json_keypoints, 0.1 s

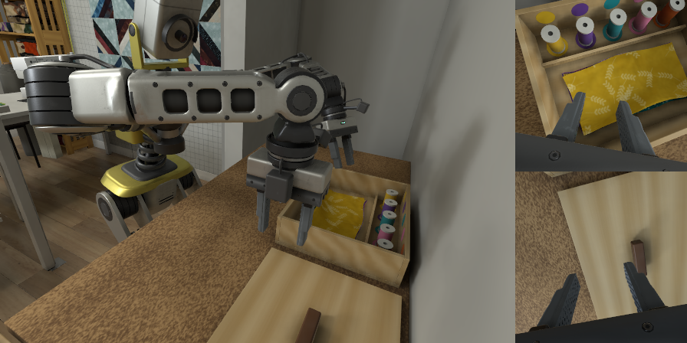R 545 -172 967, 0 0 -100, 98 17 0, 55. L 498 231 932, 44 -16 -88, -34 -94 0, 39. Base. Camera 714 -485 1241, -52 73 -44, 80 60 5
{"right": {"points": [545.7, -172.6, 1087.2, 508.7, -178.8, 967.2, 582.3, -165.8, 967.1]}, "left": {"points": [445.1, 250.2, 1038.2, 488.4, 203.4, 932.3, 508.4, 258.9, 932.5]}, "base": [0.0, 0.0, 0.000]}

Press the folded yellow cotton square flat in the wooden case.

{"left": {"points": [417.5, 240.9, 1039.0, 454.5, 189.6, 932.8, 481.2, 242.1, 933.1]}, "base": [0.0, 0.1, 0.000]}
